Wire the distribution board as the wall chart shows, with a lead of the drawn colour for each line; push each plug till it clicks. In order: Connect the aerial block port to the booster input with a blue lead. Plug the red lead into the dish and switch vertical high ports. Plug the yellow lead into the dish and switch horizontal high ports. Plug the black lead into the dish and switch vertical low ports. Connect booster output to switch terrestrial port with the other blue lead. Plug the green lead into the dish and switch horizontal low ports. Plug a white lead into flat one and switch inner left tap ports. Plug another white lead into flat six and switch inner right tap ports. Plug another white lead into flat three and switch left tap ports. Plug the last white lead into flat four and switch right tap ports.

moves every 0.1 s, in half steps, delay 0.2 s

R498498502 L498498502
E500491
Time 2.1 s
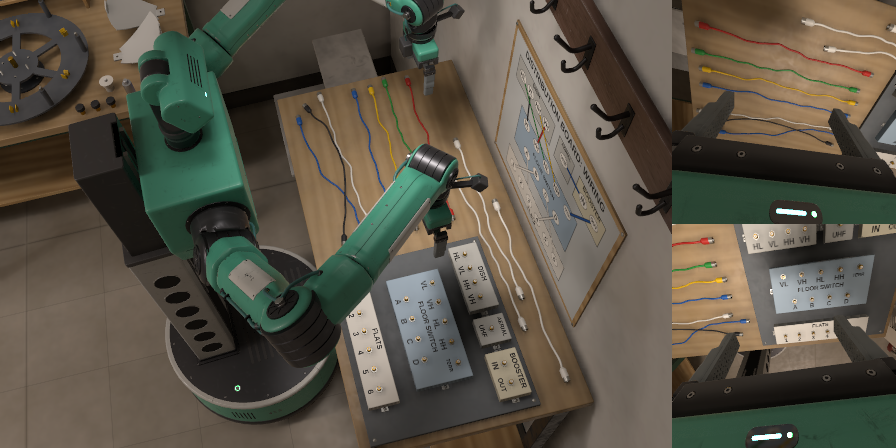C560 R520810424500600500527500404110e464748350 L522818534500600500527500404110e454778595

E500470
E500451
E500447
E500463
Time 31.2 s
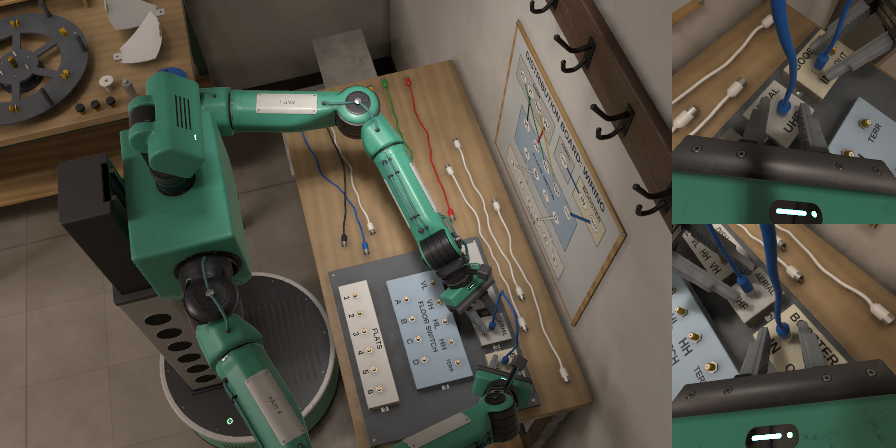C560 R561873376522566572595500470032e464814300 L556872396551566445427500432032e484816507

R480434452 L462444546502500500500e495454554
R483424459498498500500 L460448558506500503500e492454559
R486416477496498501500 L463462573509504506500e490460561
R490408500494498501500 L473484589517506509500e485462562
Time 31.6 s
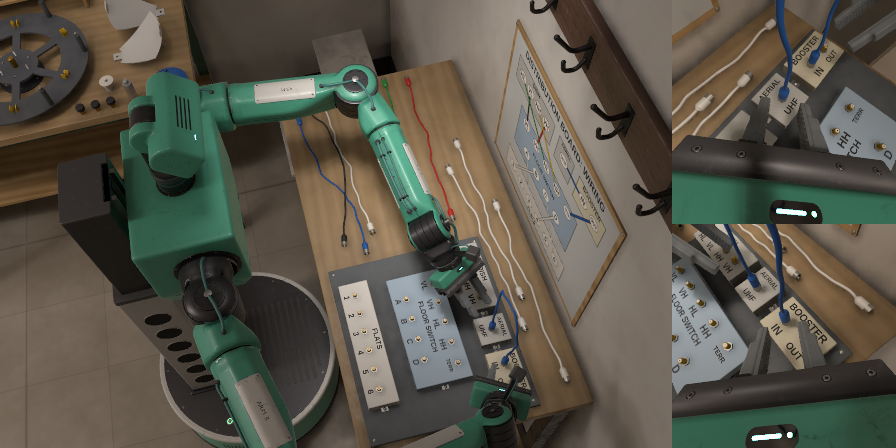C560 R557861367523565572595500470032e457812296 L549862404551566445427501432032e483808518

R495402517492498501500e511476506 L479500600520506512500e484468558
R496400524490498500500 L480508604524508512500e482474556
R493400527490498500500 L480510606526508513500e481478554
R493404527490498500500 L480510606524508514500e481484550
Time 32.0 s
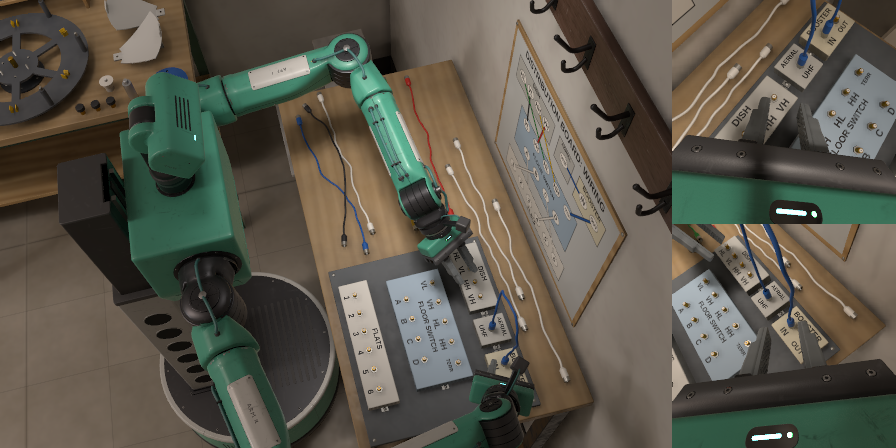C560 R555842365521569569596499471032e455808295 L543857422546574451424504435032e480799533

R494418537486496500500 L482508606524508514500e479486549
R491440555480494501500 L482510606526508513500e478486547
R488464573473492502500 L480510606526508513500e479486541
R486484583469492503500 L482508606524508514500e480486537
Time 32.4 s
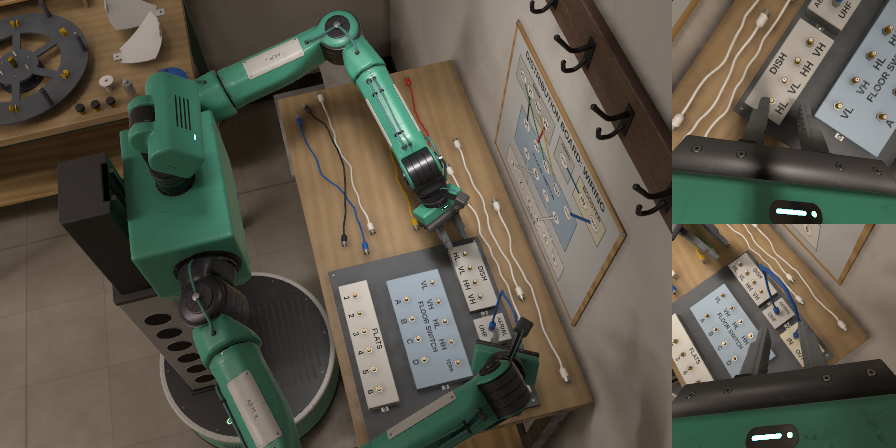C560 R554821371520575563596497474032e461802298 L539859445535586464420508440032e475794545

R483496588467492503500 L482508608524508514500
R483502590465492500500 L482506606526508513500
R483510588465490500500 L480506606526506513500
R485520587467490503500e563458573 L480506606524506512500e479486529
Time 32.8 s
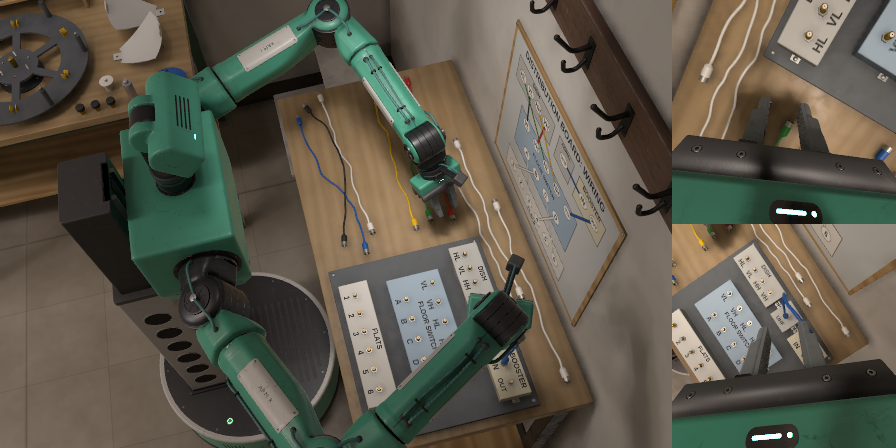C560 R552817389515588545598493481032e473794307 L535862469525595479416510447032e470791555

R486530585467492503500 L482506606524508512500e477484529
R484540582467492501500 L482504606526508513500e480488525
R484550581469492501500 L480504606526506513500e482492521
R487554579469492501500 L482504606524508512500e480492523
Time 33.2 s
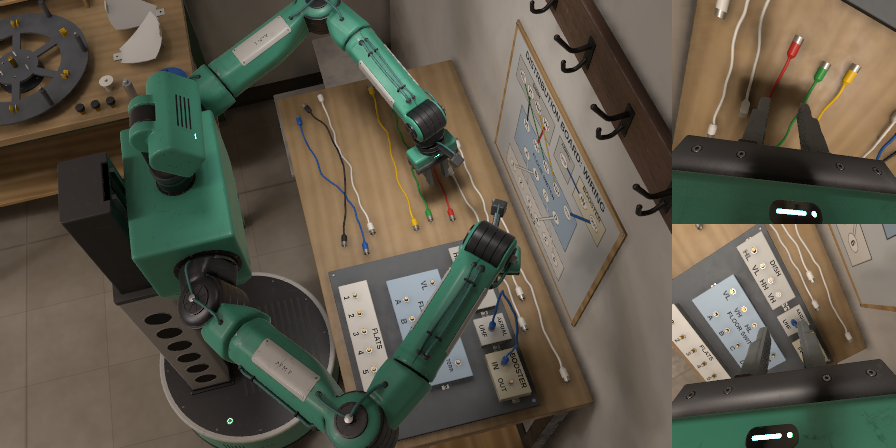C560 R549822408512597522599490490032e486785323 L531864493515599496412512455032e464788563

R487556579469492501500 L482504606524508512500e480494523
R486554581469492501500 L482504606526506513500e483494519
R487554579469492501500 L482502606526506513500e483494517
R487554579469492501500 L482502605524508512500e483496517
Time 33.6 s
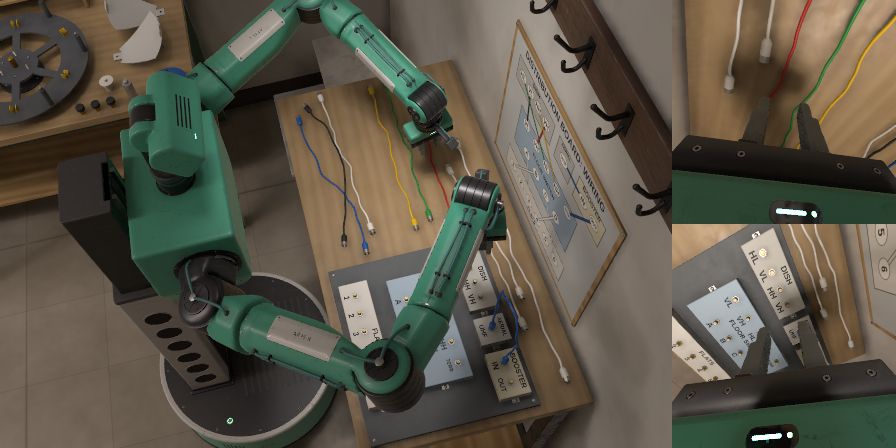C560 R546834426510599498599490498032e498781343 L528865516506599515408511462032e459785569

R485552577469492501500 L482502605524508512500e483494515
R485552579469492501500 L482502605524508512500
R487552579469492501500 L482500605527508511500
R489552577469492501500 L483500603527508511500
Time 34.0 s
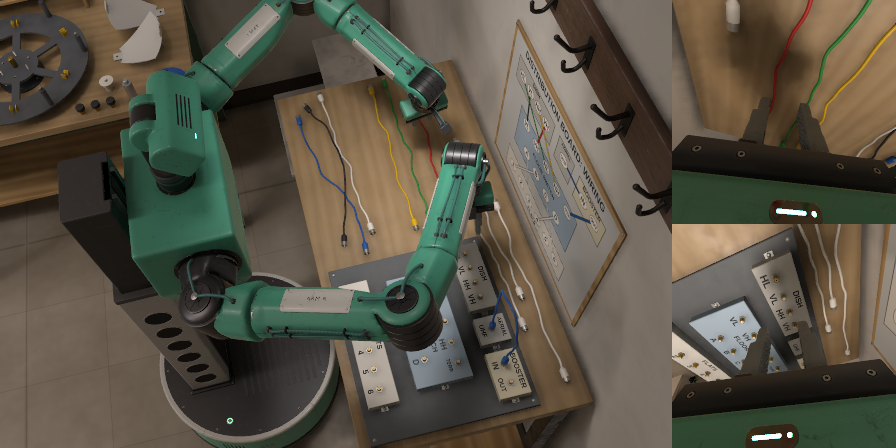C560 R543847443510596475599492507032e507781370 L524866540498594533405508469032e454783574

R487552577469492501500 L485502601524506512500e486520520
R487552577469492501500 L485504601524506512500e488526520
R489550575471492501500 L484512593522506512500
R489550567475492502500 L486518581521506510500e493532515
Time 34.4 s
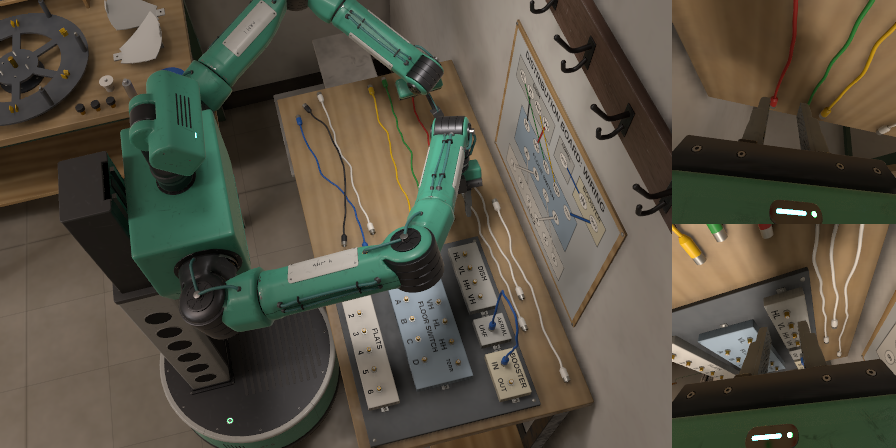C560 R541859461511588453599495514032e509788400 L521867564492586550403505476032e450785579

R490550549482494501500 L490524559517506507500e496538513
R493546527488496498500 L492528533510504504500
R498532510 L496522511506502501500
R498512500500500500500 L498510500
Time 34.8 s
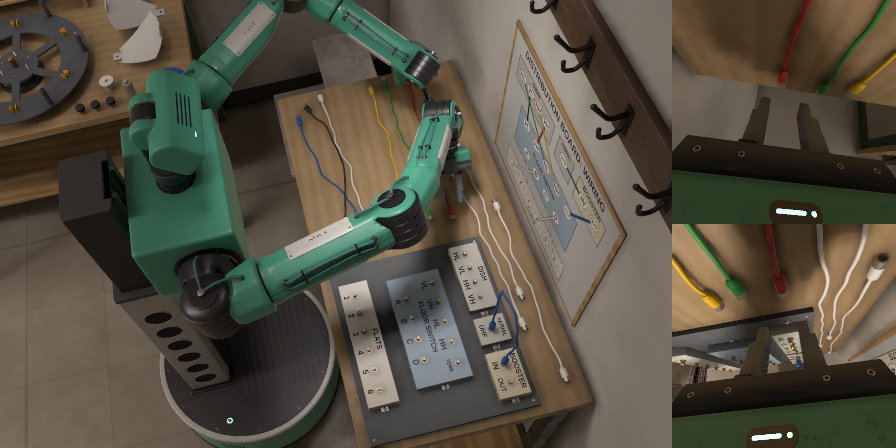C560 R539870476512577437598500520032e503800426 L518872582488577563402500481032e447791583

R499500496500500500500 L498500498
hold
hold
hold
